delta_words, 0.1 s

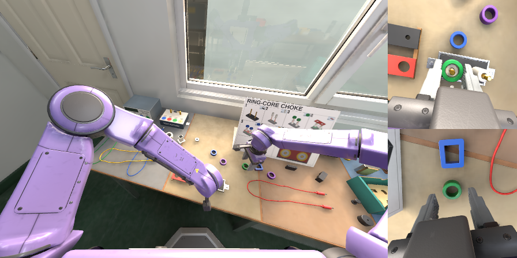R 272 594 320, 0 100 0, 14 0 -99, 52. L 64 573 241, 12 90 42, 96 -1 -26, 35. Base. Head 0 47. Camera 1393, 0 73 68, 100 0 0

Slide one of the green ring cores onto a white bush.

R down 1 away 1 tipaway 0 L up 2 away 1 tipnear 1 close 11 B500500500 E501500
